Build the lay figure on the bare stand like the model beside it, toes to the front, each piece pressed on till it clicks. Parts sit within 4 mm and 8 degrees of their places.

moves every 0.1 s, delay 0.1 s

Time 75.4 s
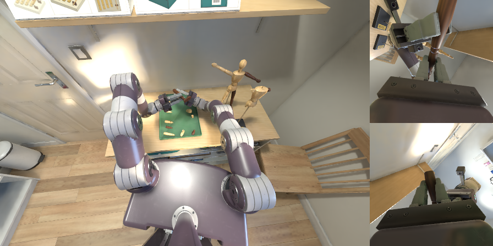C559 R483644395410464525457569442023e541618331 L494638378592485537474408528019e444580337

hold
hold
R500500500 L501498498501501499500
R499500500500501499500 L502497497
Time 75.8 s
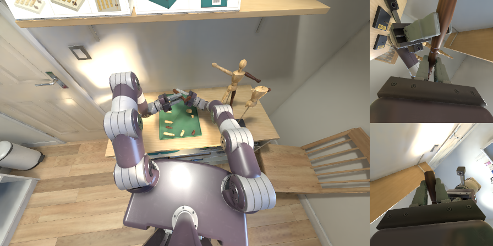C559 R483644395410464525456569442023e541618331 L494638378592486537474408528019e444579337

R499500500
R499500500
L502498497501501500500
hold
hold
L503498497501501500512
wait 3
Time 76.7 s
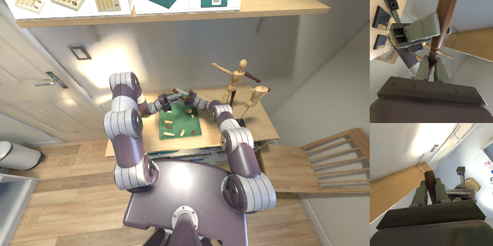C559 R483644395410464525457569443023e541618331 L494638378592485536474408528019e444579337

hold
hold
L494500496
L484502492
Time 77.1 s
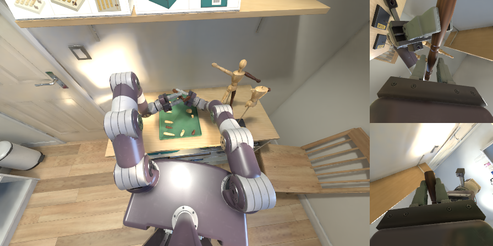C559 R482644396410465525457569443023e541618331 L494638378592485536474407528031e444579337

L478501492497499498500
L480497495491497494500
L486491501484494489500
L492487508477492484500
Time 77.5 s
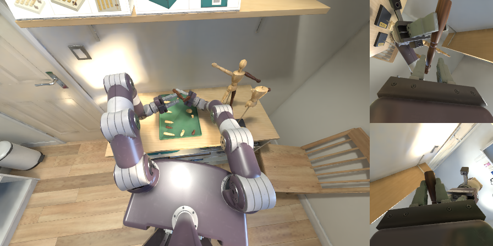C559 R483644396410465525457570443023e541618331 L487638376591484538470410533031e438580336

L495485512473490480500
L496486513471489477500
L496488513470489476500
L497490513470490475500
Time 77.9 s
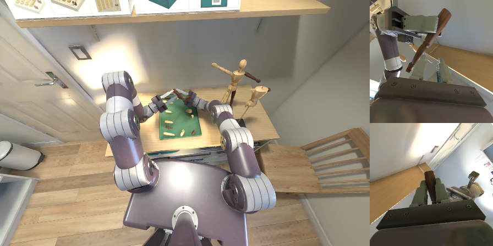C559 R483644396410465525457570443023e541618331 L484633380579479557444439555031e440577335

R503503496499500497500 L499492513470490473500
R508512490498500491500 L501495512470489471500
R514521482497499485500 L502497510469488469500
R519527474497498479500 L502499508469487466500
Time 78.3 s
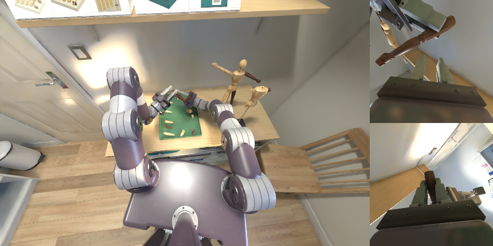C559 R484647394408470526460571442023e542615331 L483630386562481577421491561031e448572334

R523527466496497477500 L501500505471486463500
R524524459495496477500 L500500502473485461500
R523519455496494478500 L499500499477484460500
R522515450498493479500 L497500496480483460500
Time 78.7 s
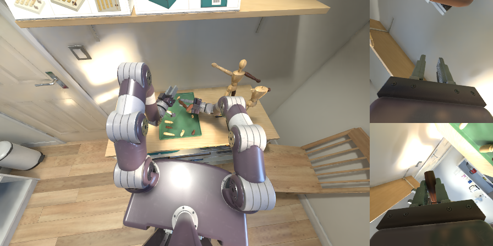C559 R492658382403500525484576437023e549600329 L482630390538492592424554536031e460565331

R521511450499492481500 L496499494484483462500
R519508454500492484500 L496498493488485466500
R515505463500493488500 L497498493492488472500
R511503473500495492500 L497498494496491480500
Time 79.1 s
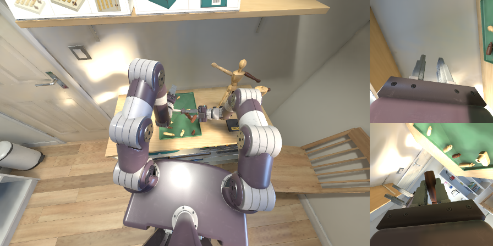C559 R501663362405526516510576435023e555585324 L481630388514502599460592504031e471560325

R507501483500496495500 L498499496498494487500
R502501492500498497500
R500500497
hold
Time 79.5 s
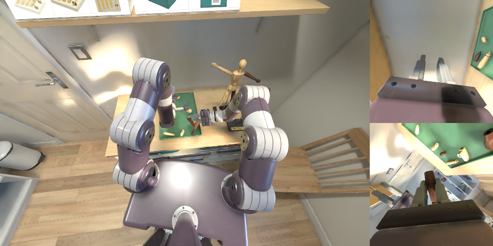C559 R504664355406534511519574436023e556581322 L480630387506504600480598497031e475559323

R500499499
hold
hold
R499499500
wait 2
